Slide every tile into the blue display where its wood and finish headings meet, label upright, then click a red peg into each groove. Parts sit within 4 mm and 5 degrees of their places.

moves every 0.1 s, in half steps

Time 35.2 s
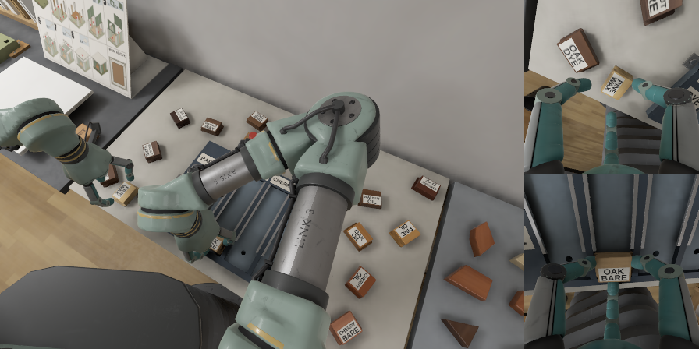C562 R467654290508600503548499412044t500468647i531520647m482513645e527575305 L404649324500600500585500552067t500542647i536479647m464479647e336589307

hold
hold
R497498500501500501500
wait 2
Rt500508498i489490496m502499499
R497496500t500503499i496496499m501500500
Rt500499500i501500500m499500500
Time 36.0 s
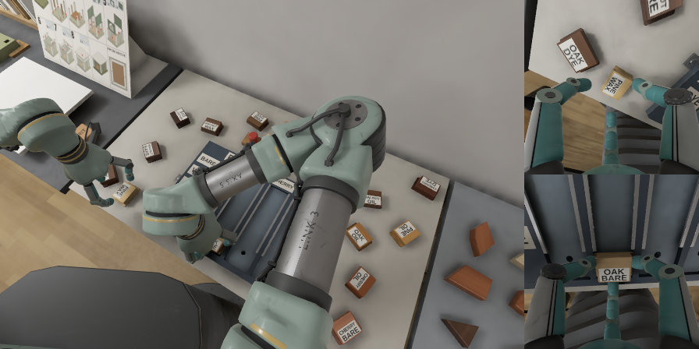C562 R467654290506600505548501412045t500468647i531521647m482514645e528576304 L404649324500600500585500552067t500542647i536479647m464479647e336589307

Rt500498500i502500500m498501500
Rt500496500i503500500m497501500
R500498500499500501500t500495500i503501500m496502500
R509498503495504506500t500492500i507502500m486506501
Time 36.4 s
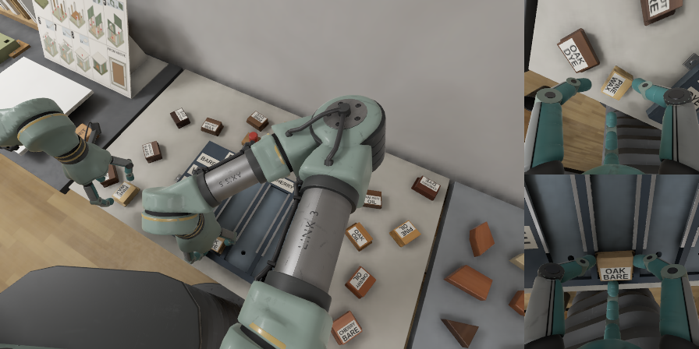C562 R467654290505600505548502412052t500464647i534523647m479515645e529576304 L404649324500600500585500552067t500542647i536479647m464479647e336589307

R516498507492508512500t500494500i508501500
R520498516493508510500i506500500m489505501
R522498526i500498500m494502501
R528498543499498501500i496497500
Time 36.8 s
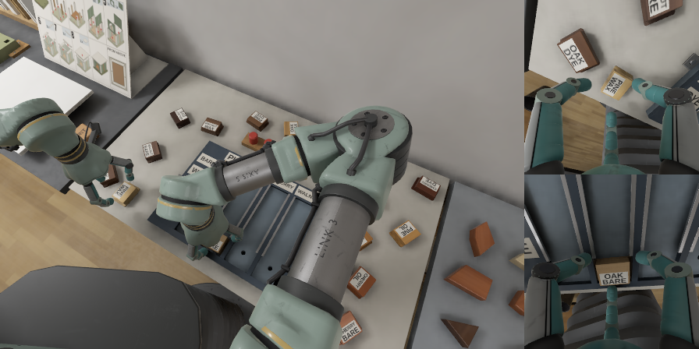C562 R470654293500600501544501410069t500459647i541524647m466520646e536577300 L404649324500600500585500552067t500542647i536479647m464479647e336589307

R534498554500492500500i495497500
R542498567500488500500m499500500
R545498569500488500500e528476479
R546498574500492500500
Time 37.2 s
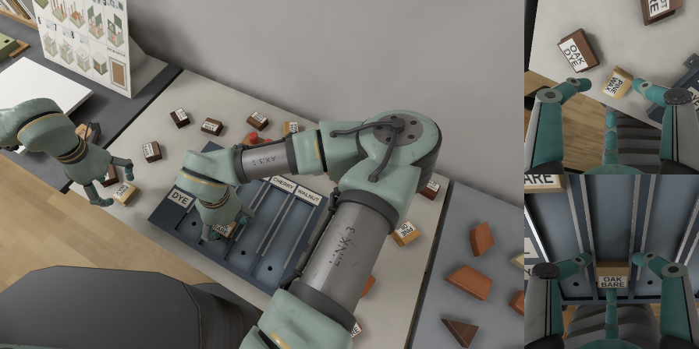C562 R475654302500600500549500413067t500459647i536521647m464521647e543574296 L404649324500600500585500552067t500542647i536479647m464479647e336589307

R545496575
R545496575
R542496575
R542498572
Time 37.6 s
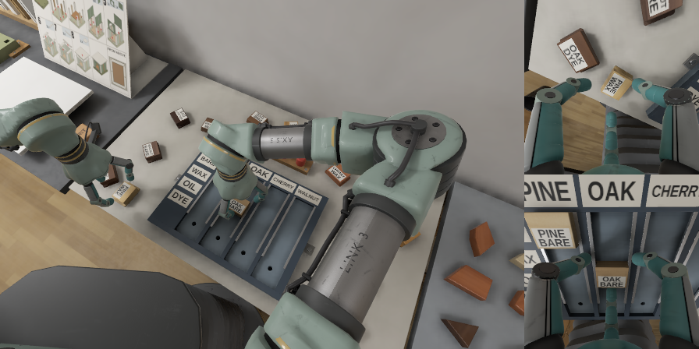C562 R483654316500600500551500414067t500459647i536521647m464521647e546571293 L404649324500600500585500552067t500542647i536479647m464479647e336589307

R540498571
R536498561
R528498549
R519498532
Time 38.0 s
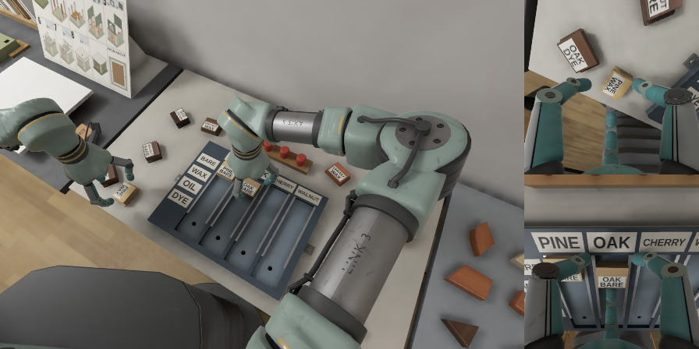C562 R491654329500600500551500414067t500459647i536521647m464521647e547571293 L404649324500600500585500552067t500542647i536479647m464479647e336589307

R510496518
hold
hold
hold
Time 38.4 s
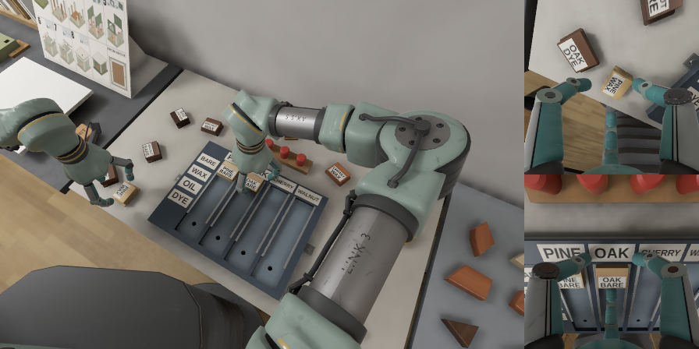C562 R492654331500600500551500414067t500459647i536521647m464521647e546571293 L404649324500600500585500552067t500542647i536479647m464479647e336589307

hold
hold
R500498500
hold
R501500499m501499500
hold
Rm502499500
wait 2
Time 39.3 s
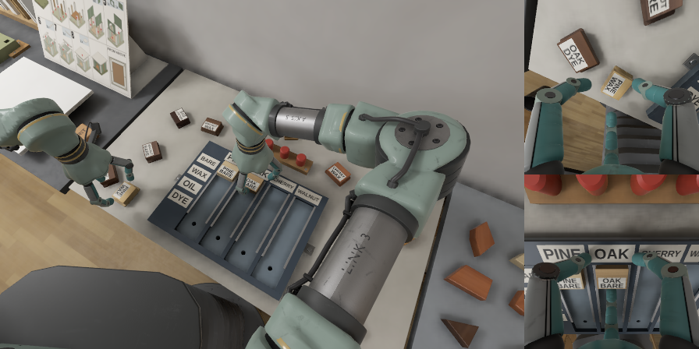C562 R492654332500600500551500414068t500459647i536521647m463521647e546571293 L404649324500600500585500552067t500542647i536479647m464479647e336589307

R503474503m503499500
R506450508500506500500
R516434526500536500500
R528436543500570500500m501499500
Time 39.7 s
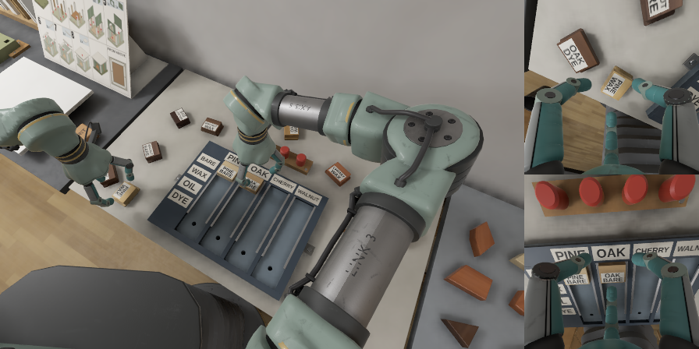C562 R494647335500600500541500409066t500459647i536521647m465521647e547568292 L404649324500600500585500552067t500542647i536479647m464479647e336589307

R540452560500598500500m499500500
R546472571500610500500
R549488576500614500500
R551496578501614499500
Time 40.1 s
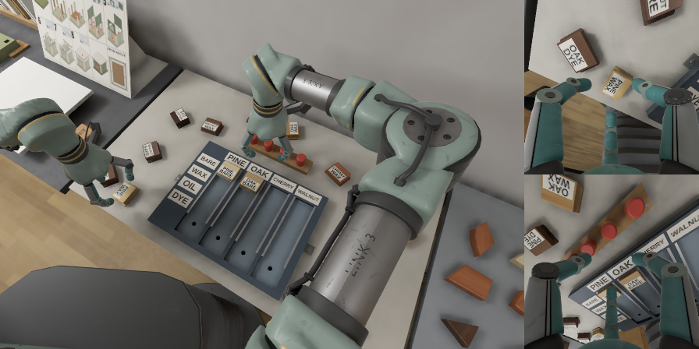C562 R502642347500600500476500403067t500459647i536521647m464520647e546567293 L404649324500600500585500552067t500542647i536479647m464479647e336589307

R552496576501614499500
R552496576501612499500
R549498576501612499500
R549500576501610499500
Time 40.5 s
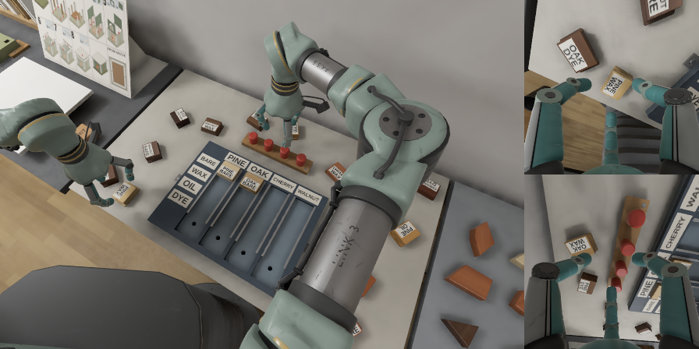C562 R512642361500600500419500441067t500459647i536521647m464521647e541570297 L404649324500600500585500552067t500542647i536479647m464479647e336589307

R546508571501606499500
R542516564501596499500
R533530547501576499500
R524538533501552499500
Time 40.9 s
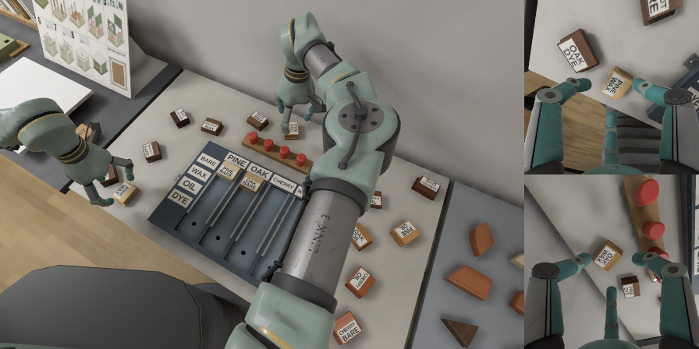C562 R518645372500600499401500488067t500459647i536521647m464521647e532575303 L404649324500600500585500552067t500542647i536479647m464479647e336589307

R512530517501528499500
R504516504
R500504497
hold
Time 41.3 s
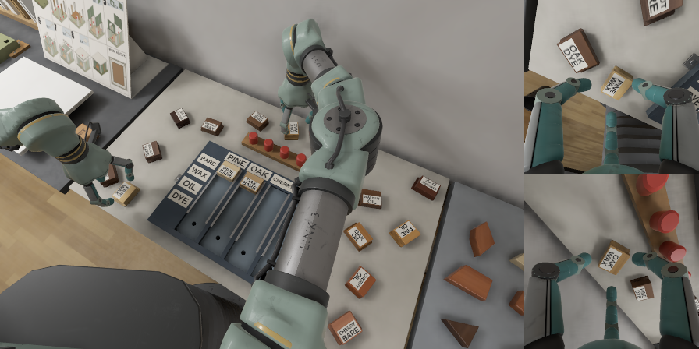C562 R520649374500600499400500501067t500459647i536521647m464521647e528579305 L404649324500600500585500552067t500542647i536479647m464479647e336589307

hold
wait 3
R498496493
hold
hold
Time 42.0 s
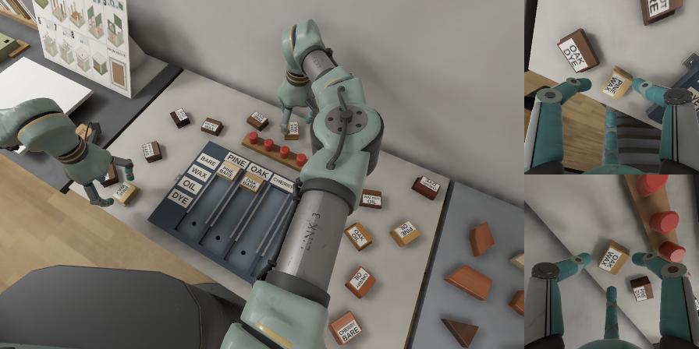C562 R520649374500600500400500500067t500459647i536521647m464521647e528579304 L404649324500600500585500552067t500542647i536479647m464479647e336589307

hold
R500514494
R501530493501502501500
R501542493
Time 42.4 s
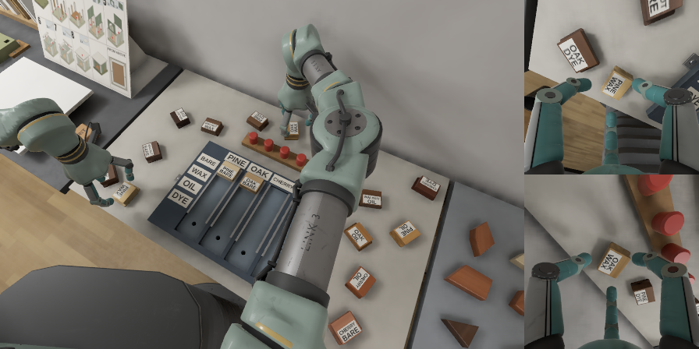C562 R520653374500600500400500501067t500459647i536521647m464521647e528580304 L404649324500600500585500552067t500542647i536479647m464479647e336589307

R500540494
R498528496
R498516496
R498506496
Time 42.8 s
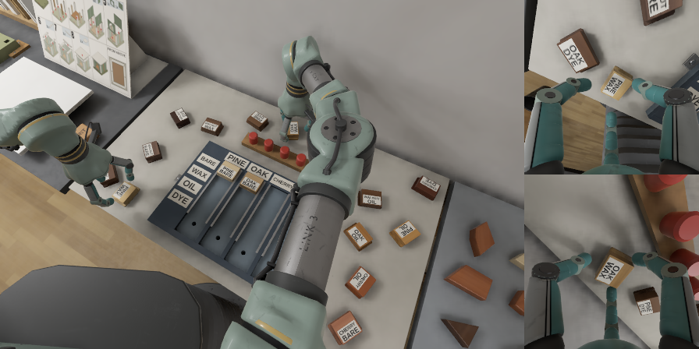C562 R520658374500600500400500501067t500459647i536521647m464521647e528584304 L404649324500600500585500552067t500542647i536479647m464479647e336589307

hold
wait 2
Rt500504500i496498500m504498500
Rt500512500i489494500m511494500
Rt500512500i489494500
